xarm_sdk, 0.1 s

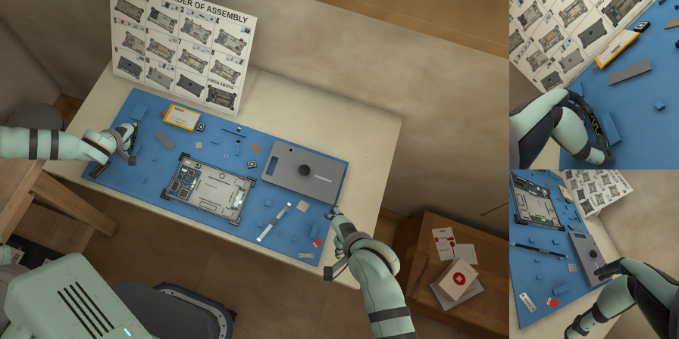R 467 -344 123, 0 0 -100, 87 50 -1, 81, tips 13 -10 103, 18 89 104, 3 90 105. L 538 264 6, 0 -1 -100, -98 -19 0, 25, tips 13 -13 91, 13 -65 91, 6 -37 62. Base. Camera 223 -205 996, 35 10 -93, 36 -93 3
right.set_servo_cartesian([467.1, -344.3, 123.5, -179.7, 0.1, 120.0])
right.set_gripper_position(850)
right.move_thumb(12.6, -10.4, 103.3)
right.move_index(17.8, 89.0, 104.3)
right.move_middle(3.4, 89.6, 105.3)
left.set_servo_cartesian([538.2, 263.8, 5.8, -179.8, -0.4, -78.8])
left.set_gripper_position(264)
left.move_thumb(12.8, -13.4, 90.6)
left.move_index(13.5, -65.1, 91.2)
left.move_middle(5.6, -37.0, 61.6)
base.move(0.0, 0.0, 0.0)

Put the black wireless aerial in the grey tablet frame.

right.set_servo_cartesian([467.2, -344.3, 123.6, -179.7, 0.1, 120.0])
right.move_thumb(12.6, -10.3, 103.3)
left.set_servo_cartesian([538.0, 263.9, 6.3, -179.9, -0.3, -78.8])
left.set_gripper_position(106)
left.move_thumb(12.8, -16.7, 89.8)
left.move_index(13.5, -61.4, 90.3)
left.move_middle(5.6, -36.9, 59.0)
